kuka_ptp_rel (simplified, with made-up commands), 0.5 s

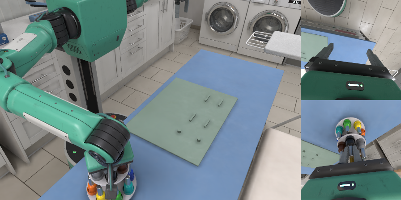R joints 97 63 -103 68 -69 101 44, 581 -541 172, -29 23 -93, -63 -78 0, 15. L joints 110 91 -81 133 110 -111 45, 338 421 310, 1 0 -100, 0 100 0, 110. Torso joints 612. Base. Camera 881 -823 721, -41 68 -61, 85 52 1

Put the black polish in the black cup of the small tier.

R: PTP_REL {A1 -0.07, A2 -0.09, A3 0.03, A4 -0.08, A5 0.15, A6 0.04, A7 0.03}
R: GRIP(30.9)
